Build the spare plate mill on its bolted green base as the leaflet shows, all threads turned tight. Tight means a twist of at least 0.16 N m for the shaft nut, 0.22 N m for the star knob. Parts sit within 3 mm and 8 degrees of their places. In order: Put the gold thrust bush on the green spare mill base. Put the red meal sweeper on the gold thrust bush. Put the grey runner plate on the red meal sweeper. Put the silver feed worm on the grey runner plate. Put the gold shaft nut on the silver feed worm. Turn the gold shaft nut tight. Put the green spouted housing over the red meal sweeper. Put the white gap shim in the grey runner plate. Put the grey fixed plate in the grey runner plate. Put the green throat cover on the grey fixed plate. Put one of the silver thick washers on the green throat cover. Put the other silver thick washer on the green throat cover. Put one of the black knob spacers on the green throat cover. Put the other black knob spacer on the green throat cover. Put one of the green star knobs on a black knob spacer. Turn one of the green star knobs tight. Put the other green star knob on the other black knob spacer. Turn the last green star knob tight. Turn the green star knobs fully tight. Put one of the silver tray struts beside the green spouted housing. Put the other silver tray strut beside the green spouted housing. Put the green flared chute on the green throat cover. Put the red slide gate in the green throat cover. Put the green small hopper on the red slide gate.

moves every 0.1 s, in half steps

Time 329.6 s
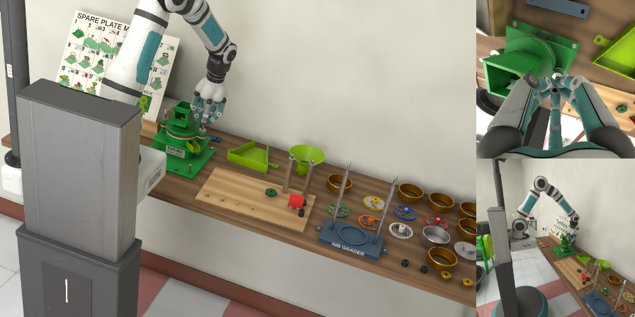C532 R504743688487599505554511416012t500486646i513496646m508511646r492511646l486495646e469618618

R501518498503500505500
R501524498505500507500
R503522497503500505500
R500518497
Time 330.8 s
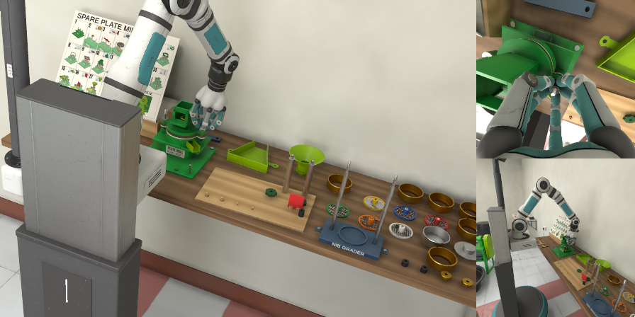C532 R504750688483598507553515417018t500483646i515495647m509513646r490513646l483494647e472620621

Rr499501499
Ri503499500m502502500r499501500l499500500
Rr499501501
hold
Rt500499501r499501501
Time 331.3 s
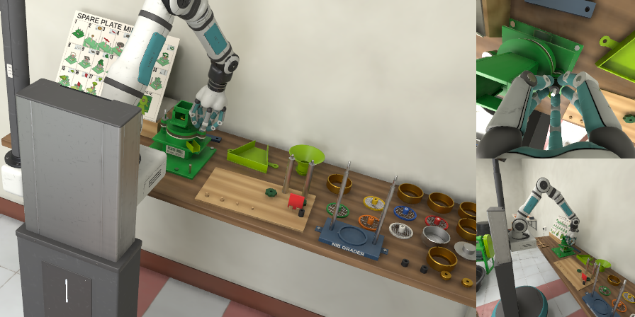C532 R504750688483598507553515417022t500481647i519494647m511516646r489515647l481494646e472620621

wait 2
R505476497
R510452495
R515434489500502500500
R521436481500506500500t500499500i501500500m501501501r499501500l499500500
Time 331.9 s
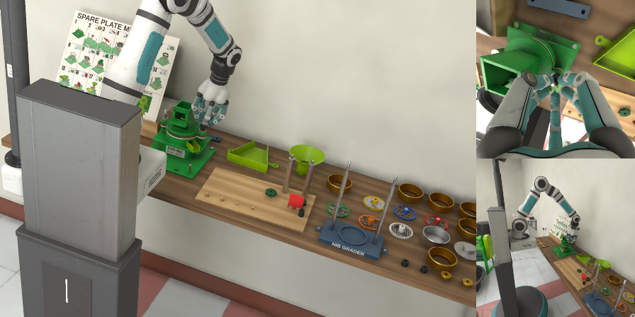C532 R505742687483598507553515416022t500481647i519494647m511516646r488515647l481494646e470618616

R545462463500514500500t500495500i504499500m503504501r497504500l496499500
R568492442498522499500t500492500i507498500m505507501r496507500l492498501
R583510429498526499500m504506500r496506500l493498500
R585512425500528497500
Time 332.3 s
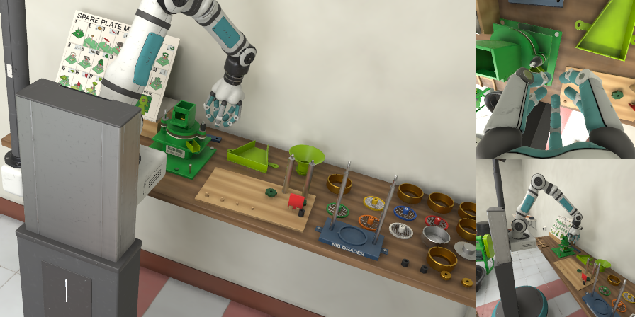C532 R518738677485598509540514410035t500474647i524492647m515521647r485520647l476492647e472616610

R586512424500530497500
R588512425501530498500
R588514425501530498500
R587514427500530497500
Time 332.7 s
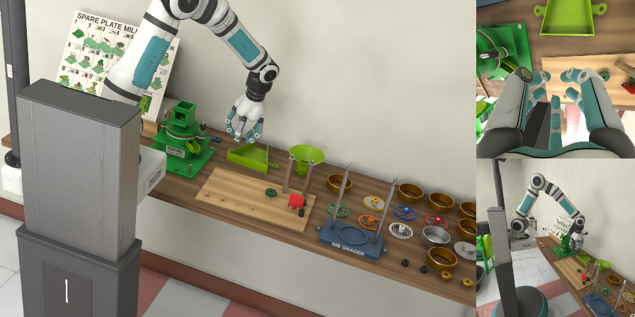C532 R537741661488598513520515403039t500473647i526492647m516522647r484522647l474492646e479617606

R585512425498530499500
R585512425500528500500
R586512424501528498500
R585514425501530498500
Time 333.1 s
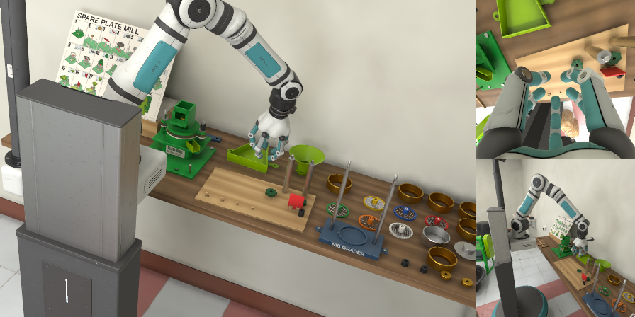C532 R555744645491598516498516401039t500473647i526492647m516522647r484522647l474492646e488620601

R584518427501530498500
R584522427501528498500
R583530429501528498500
R578538430503528500500
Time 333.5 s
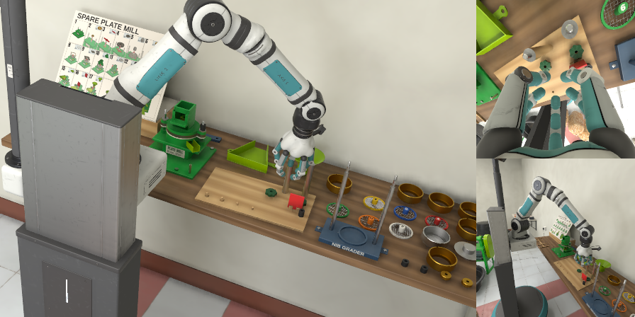C532 R574749630495598518477517404039t500473647i526492647m516522647r484522647l474492646e499626596

R571546439503524500500
R560550449501520498500
R537552466501514498500
R516546482
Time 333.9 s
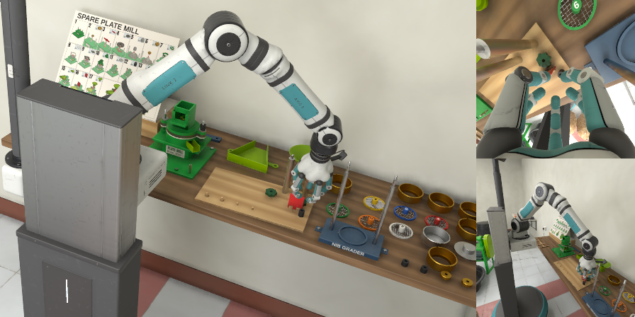C532 R587760619497598521463518409039t500473647i526492647m516522647r484522647l474492646e510635593

R501526496
hold
R497498500
hold
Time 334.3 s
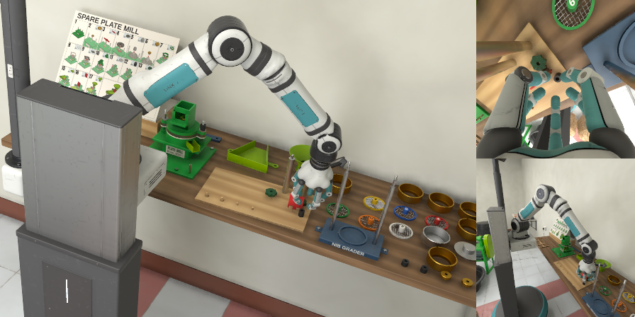C532 R587764618498598521463519409039t500473647i526492647m516522647r484522647l474492646e511637593

R498498499500502500500
hold
R497508500
R496526499
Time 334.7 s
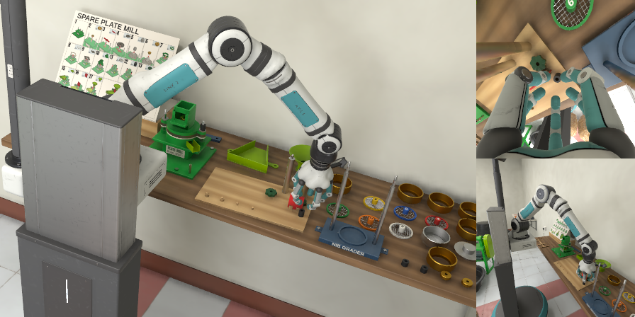C532 R587764618498598521462519409039t500473647i526492647m516522647r484522647l474492646e512637593

R496540499498500499500
R496548499
R497544500
R498532499
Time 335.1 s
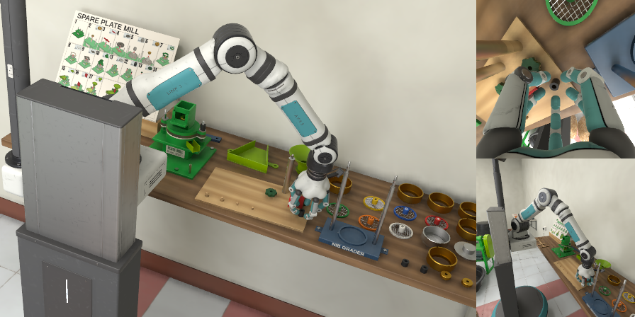C532 R587774618498598520462518409039t500473647i526492647m516522647r484522647l474492646e515642593

R498516499
hold
R497500500
R497498500t500503500i498501500m499498500r501498500l501500500
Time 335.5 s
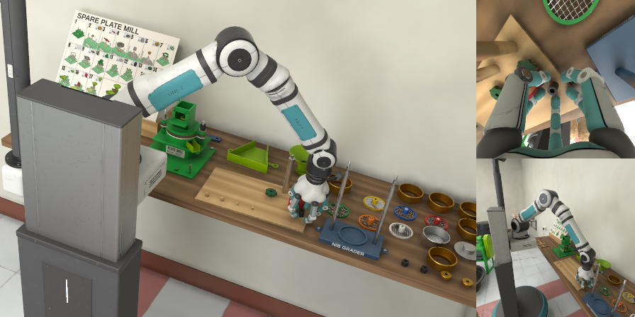C532 R587777618498598520462518409039t500473647i526492647m516522647r484522647l474492646e516643594

Rt500506500i495502500m497496500r503496500l504501500
Rm497496500r503496500
Rt500506500i494501500m497495500r503496500l505501500
Rt500506500i494501500m497495500r503495500l505501500
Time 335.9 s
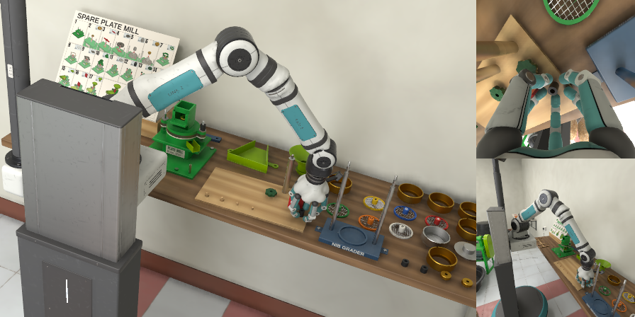C532 R587777618498598520462518409028t500479647i521494647m513519647r486518647l477493647e516643594

Rt500506500i494502500m497495500r503496500l505502500
Rt500506500i494502500m496495500r504495500l505502500
Rt500506500i494502500m496495500r504495500l505502500
Rt500506499i494502499m496495499r504495499l505502499
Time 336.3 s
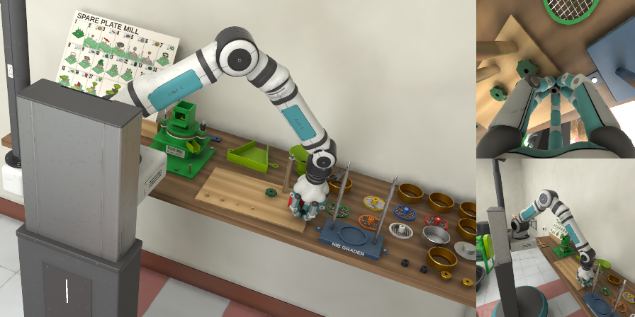C532 R587777618498598520462518409016t500485648i514495647m509513647r490514648l483494647e516643594

Rt500501499i494502499m496495499r500499499l505502500
Rt500504498i498501499m498498499r502496498l502501499
Rt500508496i493502496m495493496r506491495l507502496
Rt500512494i488504492m492489492r510487492l513504492
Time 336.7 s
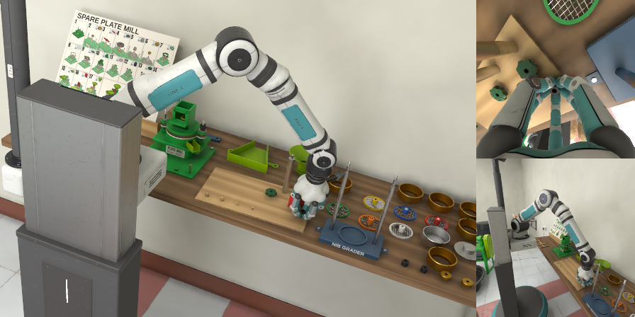C532 R587776618498598520462518409014t500487647i512496647m508512648r490514648l484495647e516643594

Rt500510495i489503493m492490492r509488492l512504493
Rl510504494
Ri490503494
hold
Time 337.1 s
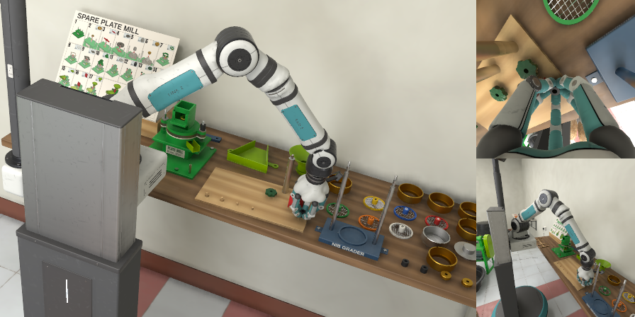C532 R587777618498598520462518409012t500487647i511497646m508511647r491513647l485495646e516643594

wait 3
R497498500
hold
hold
R496474499
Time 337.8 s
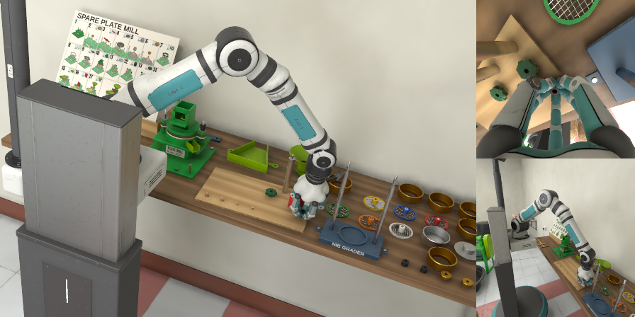C532 R587776618498598520462518409012t500487647i511497646m508511647r491513647l485495646e516643594

R496448499
R497422500
R497412500
R498404499
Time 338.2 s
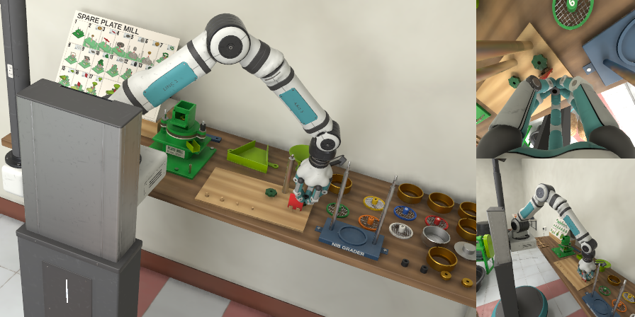C532 R587760619499598520462518409012t500487647i511497646m508511647r491513647l485495646e510636593

R496404499500498500500t500510495m491491493r508487492l510505494
R485408508500488497500
R470416519500474494500
R443436538498448487500
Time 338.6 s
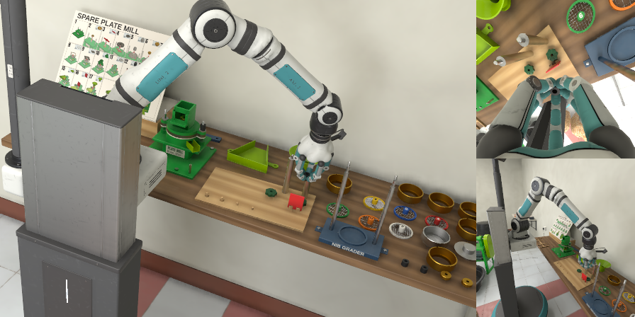C532 R583742621499598520475519405012t500488647i511497646m508511647r491513647l485495646e500626592

R419456554496424483500
R407466562494412482500
R407468562494408482500t500511494i488503493m490489492r509486491l512505493
R407468562493408484500i487504492m489488491r510484490l513506492
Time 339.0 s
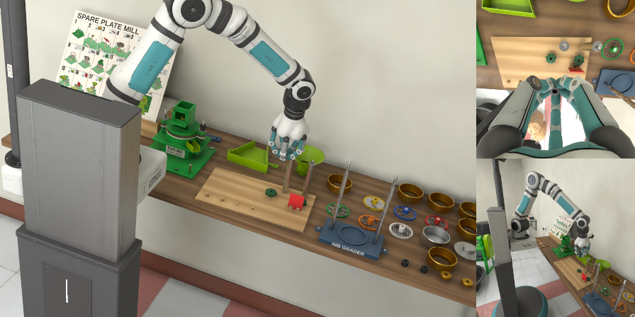C532 R564735635502599515540513409012t500488647i511497646m508511647r491513647l485495646e485617595

R407468562493410484500t500512493i486504491m489487490r510484489l514506491
R407468562493410486500
R407470562493410486500i486504492
R408470561492410488500l514506492
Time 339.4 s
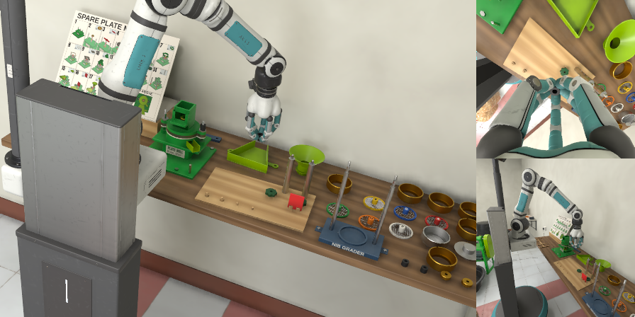C532 R544728648504599511589501454012t500488647i511497646m508511647r491513647l485495646e470612596

R408468561491410489500
R408468561491410489500
R410468562491408489500
R408470561491408492500
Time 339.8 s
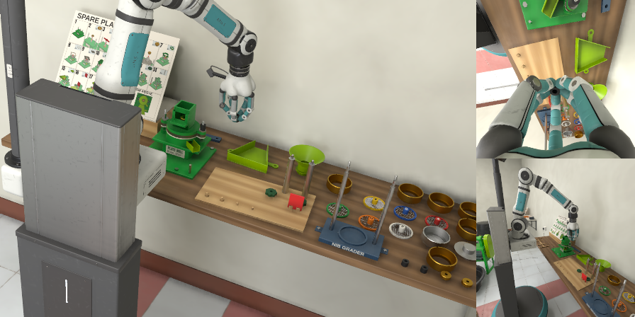C532 R525722662507600507598492520012t500488647i511497646m508511647r491513647l485495646e459609594

R410468562490410494500
R410468562490410494500
R410468562490410494500
R408470561488410495500
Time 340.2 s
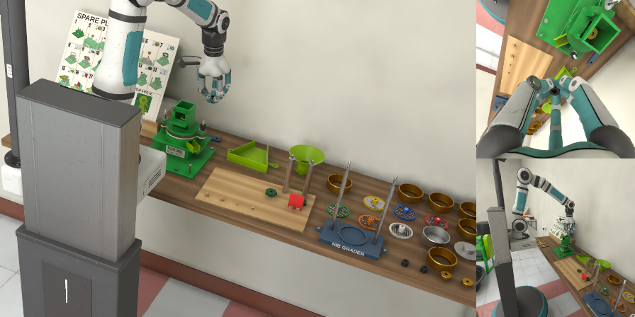C532 R505715676509600503563492577012t500488647i511497646m508511647r491513647l485495646e454609594

R408470561487408497500
R410476562486408498500i487504492m488488490r511484489
R410482562486408498500
R410492562486408498500
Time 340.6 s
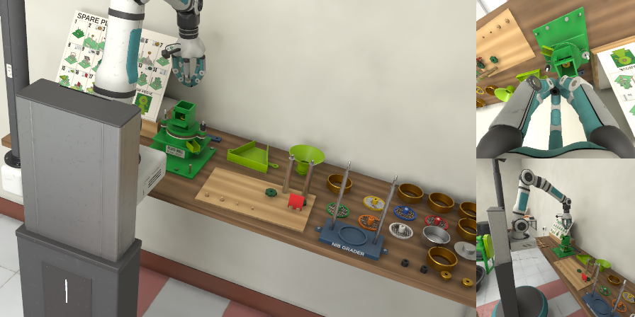C532 R486711689511599499500501600012t500488647i511497646m508511647r491513647l485495646e452609599

R411502561487412500500
R426526550489426501500
R445548537490442502500
R466556521493464502500
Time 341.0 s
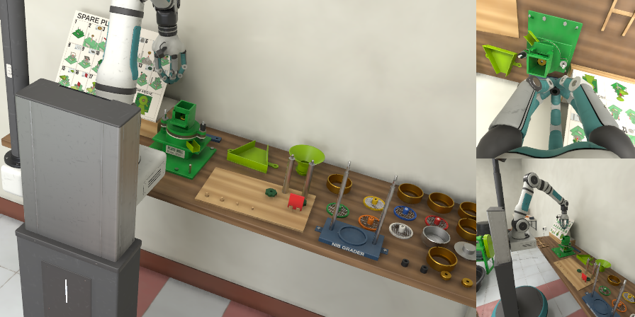C532 R471718700512599495452510587012t500488647i511497646m508511647r491513647l485495646e451612610

R482550511497480500500t500508496i492502495m491491493r508487492l509505494
R493544502500490500500
R498540499
R500540497
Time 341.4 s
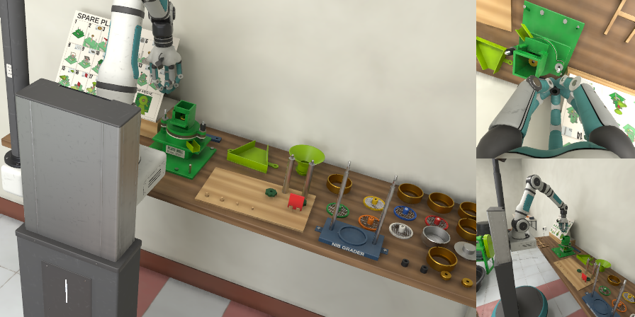C532 R469728701512599495446511584012t500487647i511497646m508511647r491513647l485495646e450614616

R501540498
R501540498
R501540496
R501538496
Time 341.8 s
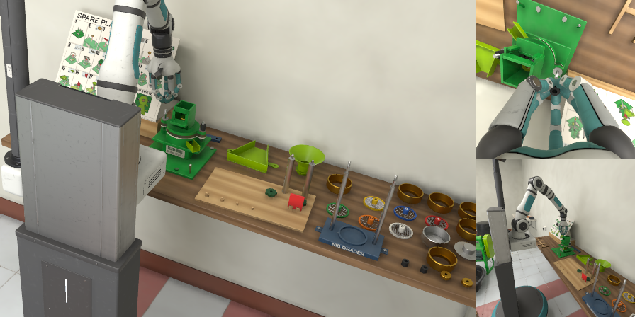C532 R469737701512599495447510584012t500487647i511497646m508511647r491513647l485495646e451616620

R501534496
R501518498
hold
hold
R501498496
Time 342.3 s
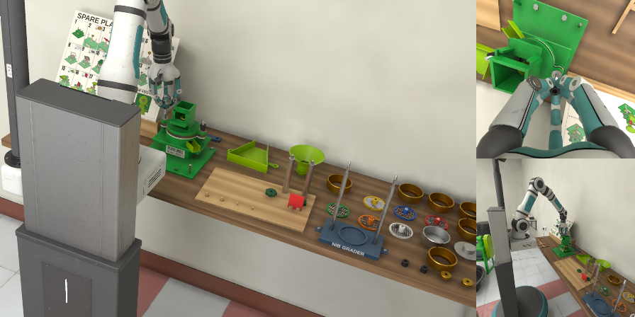C532 R469740701512599495447510584012t500487647i511497646m508511647r491513647l485495646e451617622

hold
R500502494499500502500
R498506493497500503500
R501508496497500503500
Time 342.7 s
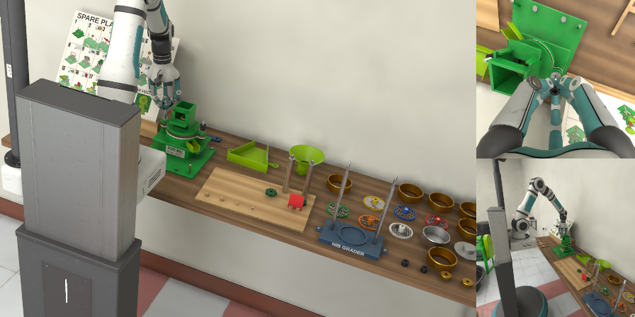C532 R469741700511599494446511584012t500487647i511497646m508511647r491513647l485495646e452617623

R501506498
R501506498
R501506498m490490492r510486491l510506494
R501506498t499510495i489502495m489489491r511485490l511506494
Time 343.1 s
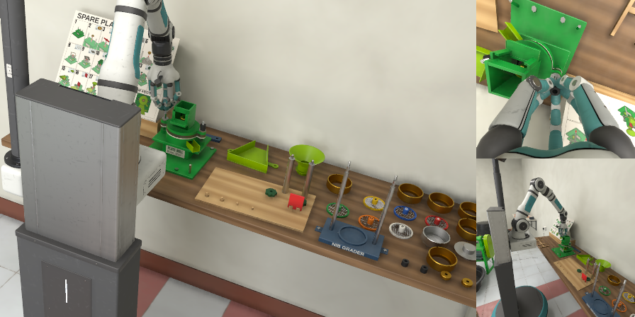C532 R469742700511599494446511584012t500487647i511497646m508511647r491513647l485495646e452618624

Rt499511494i488503493m488488490r511484489l512507493
Rt499512493i487503492m487488489l513507492
hold
Ri487503493l513507493
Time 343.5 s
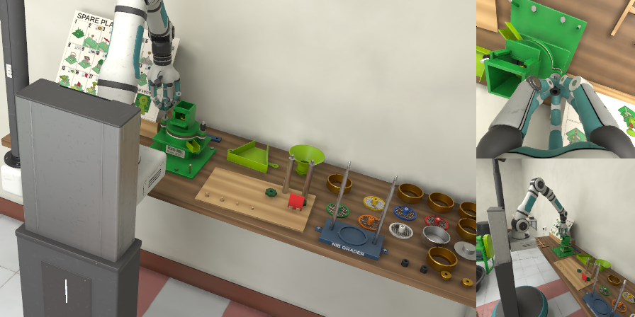C532 R469742700511599494446511584012t500488647i511496646m508511646r491513647l485495646e452618624

R503500497
R503494497
R503496497
R503500497t499510495i490503494m489490491r510485490l511506493
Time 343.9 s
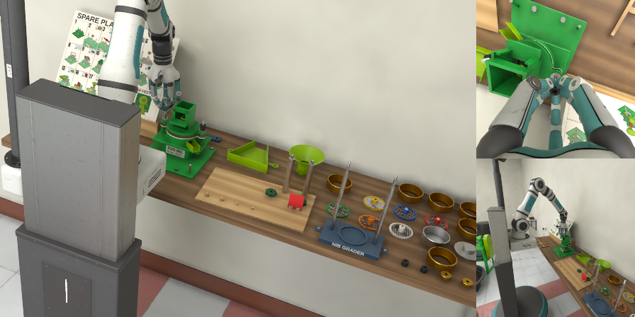C532 R469742700511599494446511584012t500488647i511496646m508511646r491513647l485495646e452618623

R503504497t499508496i493502496m490491493r509487492l509505495
R501506496
Rt499510495i491502495m489490492r510486491l510506494
R501506496t499511494i489503493m488489490r511485489l512506492
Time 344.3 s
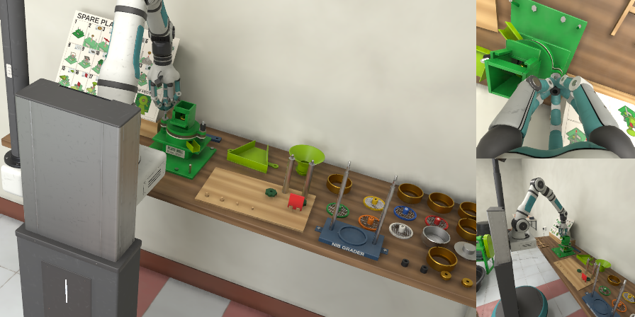C532 R469742700511599494446511584012t500487647i511496647m508511647r491513647l485495646e452618624

Rt499512493i487504492m487488489r511483488l513507492
hold
Ri488503493
R501498496
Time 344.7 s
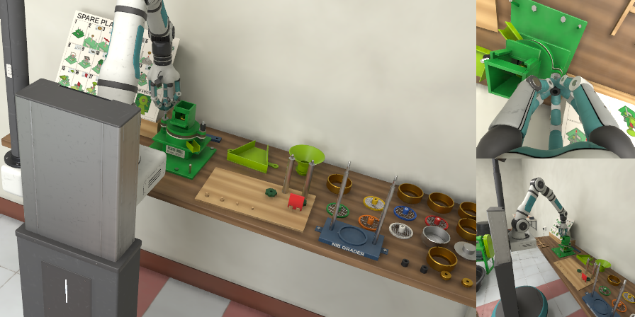C532 R469742700511599494446511584012t500488647i511497646m508511646r491513647l486496646e452618624

R500494497
hold
R498500499
R498504499
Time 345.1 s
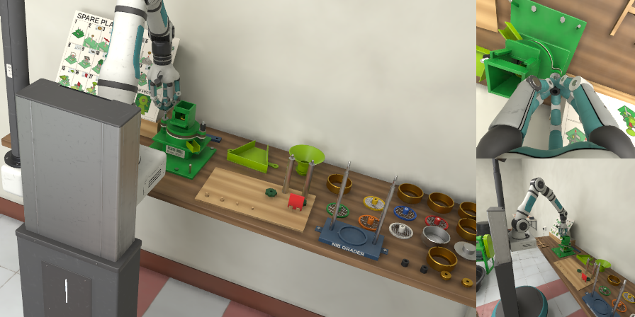C532 R469742701511599494446511584012t500488647i511497646m508511646r491513647l485496646e452618624

R500506497
hold
hold
R503500497
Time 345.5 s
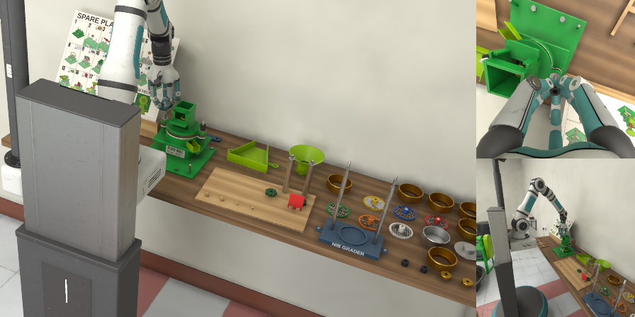C532 R469742701511599494446511584012t500488647i511497646m508511646r491513647l485495646e452618624

R503494497
R504496498
R504500498
R503504497
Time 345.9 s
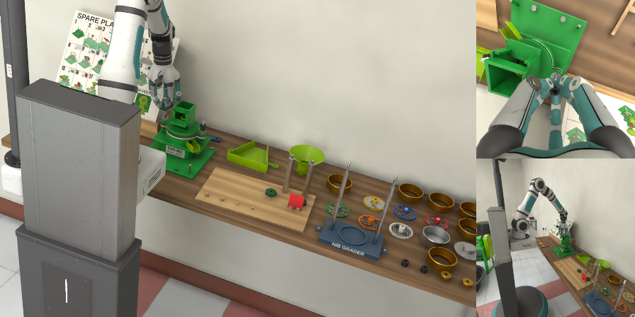C532 R469742701511599494446511584012t500488647i511497646m508511646r491513647l485496646e452618624

R501506496
hold
hold
R501500496
